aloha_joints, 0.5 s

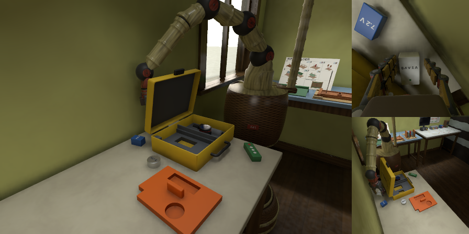R joints 47 42 20 74 2 50 8, 484 -480 45, -6 9 -99, -83 -56 0, 68. Torso joints 267. Base. Camera 1261 -68 454, -86 -33 -38, -35 94 -2
[0.823, 0.735, 0.343, 1.294, 0.028, 0.868, 0.139, 0.52, 0.267, 0.000, 0.000, 0.000]

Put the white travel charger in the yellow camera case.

[0.823, 0.737, 0.342, 1.292, 0.027, 0.871, 0.139, 0.32, 0.267, 0.000, 0.000, 0.000]
